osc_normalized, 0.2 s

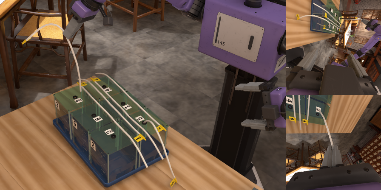R 691 -319 404, 36 -42 -83, 92 32 24, 5. L 565 260 354, -4 -90 -44, -9 -44 89, 94. Camera 1385 564 966, -63 -51 -59, -66 75 5

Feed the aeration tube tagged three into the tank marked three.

[-0.010, -0.074, -0.077, -0.025, -0.001, 0.011, 0.88, 0.000, 0.000, 0.000, 0.000, 0.000, 0.000, -1.00]
